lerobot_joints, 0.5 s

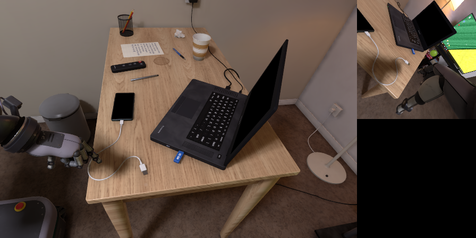R joints 156 19 26 102 -60 -37 52, 542 -92 118, 0 0 -100, 100 0 0, 61, tips 13 -11 103, 13 89 104, 5 37 63, -9 34 55. Torso joints 572. Camera 698 -376 522, 17 69 -71, 98 -17 7
{"j1.pos": 156.4, "j2.pos": 18.8, "j3.pos": 26.2, "j4.pos": 102.3, "j5.pos": -59.9, "j6.pos": -37.4, "j7.pos": 51.6, "grip.pos": 75, "thumb_x.pos": 12.7, "thumb_y.pos": -10.6, "thumb_z.pos": 103.2, "index_x.pos": 13.2, "index_y.pos": 88.8, "index_z.pos": 103.9, "middle_x.pos": 5.2, "middle_y.pos": 36.7, "middle_z.pos": 62.7, "ring_x.pos": -8.6, "ring_y.pos": 33.8, "ring_z.pos": 55.5, "t1.pos": 571.7}

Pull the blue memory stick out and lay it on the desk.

{"j1.pos": 156.6, "j2.pos": 19.1, "j3.pos": 26.7, "j4.pos": 101.7, "j5.pos": -59.4, "j6.pos": -38.4, "j7.pos": 50.9, "grip.pos": 76, "thumb_x.pos": 12.5, "thumb_y.pos": -10.3, "thumb_z.pos": 103.3, "index_x.pos": 13.8, "index_y.pos": 89.0, "index_z.pos": 104.3, "middle_x.pos": 5.2, "middle_y.pos": 36.7, "middle_z.pos": 62.5, "ring_x.pos": -8.6, "ring_y.pos": 33.8, "ring_z.pos": 55.4, "t1.pos": 555.4}
